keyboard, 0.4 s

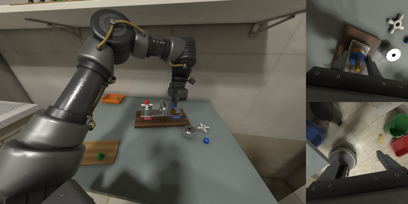R 502 249 17, 0 100 0, 86 0 -51, 110. L 119 291 454, 0 100 0, 22 0 -97, 52. Base. Head 31 29. Camera 367, 0 49 87, 100 0 0

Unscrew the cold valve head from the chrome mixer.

L> e48
